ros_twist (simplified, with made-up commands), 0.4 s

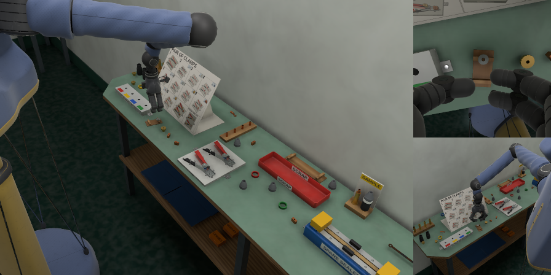R 546 -482 87, 0 -1 -100, -83 -56 0, 16, tips 0 -20 159, 15 19 160, -15 19 160. Base. Camera -939 -1015 1163, 77 14 -63, 20 -98 2

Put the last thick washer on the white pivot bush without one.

twist: {linear: {x: 0.010, y: -0.013, z: -0.045}, angular: {x: 0.00, y: 0.00, z: 0.00}}
gripper: {position: 0.016}
thumb: {thumb_x: 0.000, thumb_y: 0.000, thumb_z: 0.000}
index: {index_x: 0.000, index_y: 0.000, index_z: 0.000}
middle: {middle_x: 0.000, middle_y: 0.000, middle_z: 0.000}
cmd_vel: {linear: {x: 0.000, y: 0.000}, angular: {z: 0.000}}
